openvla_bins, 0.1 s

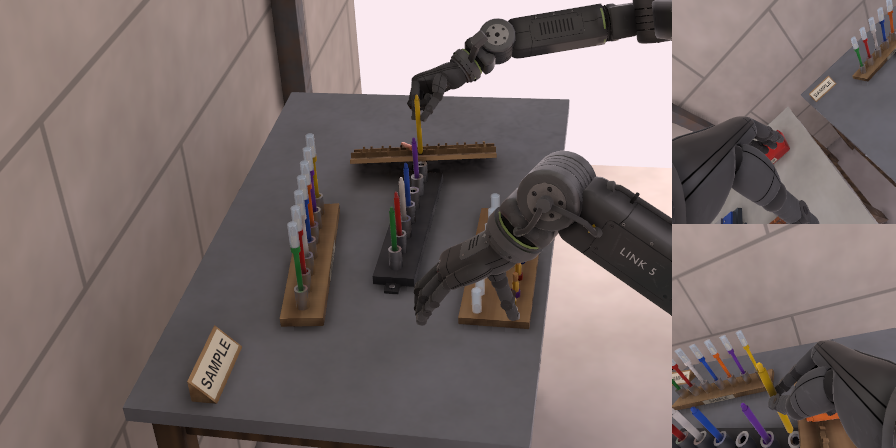R 150 -197 2014, -30 90 -33, -91 -16 38, 0, tips 13 31 105, 13 46 106, 6 37 57, -8 35 51, -18 34 46. L 152 98 1283, 9 82 56, 97 5 -23, 81, tips 13 10 103, 18 -89 104, 3 -90 105, -11 -90 102, -24 -88 86. Base. Camera 1929, -9 -82 -56

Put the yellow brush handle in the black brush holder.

129 133 132 128 128 128 0 128 128 128 128 128 128 128 128 128 128 128 128 128 128 128 128 128 128 128 128 128 255 128 128 128 128 128 128 128 128 128 128 128 128 128 128 128 128 128 128
